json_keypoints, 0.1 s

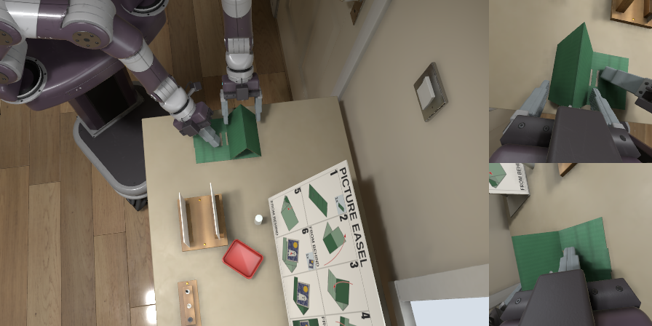R 432 105 19, 64 20 -74, -47 -67 -58, 0. L 435 203 42, 44 -32 -84, -58 -81 1, 80. Base. Camera 800 -161 1140, -22 24 -95, 67 74 3
{"right": {"points": [355.2, 81.1, 107.7, 436.9, 111.5, 24.6, 427.6, 98.2, 13.0]}, "left": {"points": [382.6, 241.8, 142.4, 405.9, 162.6, 42.0, 464.0, 243.8, 41.1]}, "base": [0.0, 0.0, 0.000]}

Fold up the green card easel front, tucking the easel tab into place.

{"right": {"points": [355.6, 80.8, 105.8, 437.1, 110.9, 22.4, 427.7, 97.5, 10.8]}, "left": {"points": [382.8, 242.2, 142.6, 406.1, 163.0, 42.2, 464.2, 244.3, 41.3]}, "base": [0.0, 0.1, 0.000]}
